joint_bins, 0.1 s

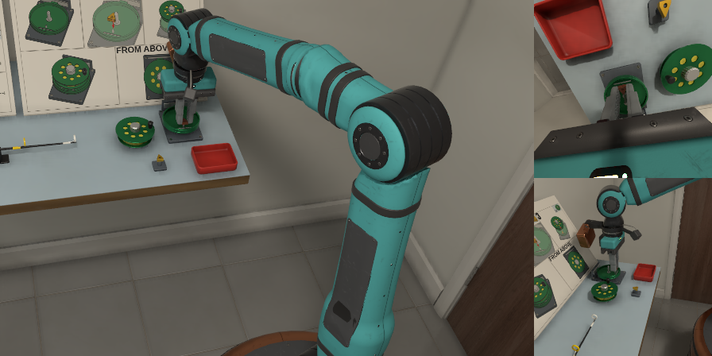R joints -42 3 109 0 68 18, 513 402 48, 0 0 -100, -39 92 0, 13. Camera -626 282 1030, 71 -6 -70, 8 -98 16

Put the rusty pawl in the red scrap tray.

128 121 135 128 128 128 0
